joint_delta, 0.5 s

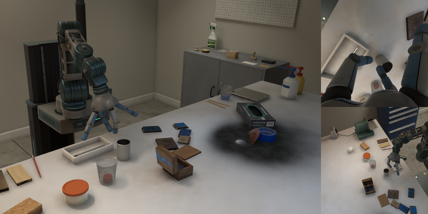R joints 21 -5 -9 126 -19 51 5, 529 -70 1008, 22 15 -96, 97 -11 20, 20, tips 0 -19 158, 124 0 138, 0 20 158, -124 0 138. Torso joints 581. Camera 1537 -798 1592, -66 66 -36, 69 72 4

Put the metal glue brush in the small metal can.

R538487549509514563390496t500502500i500500500m500497500r501500501
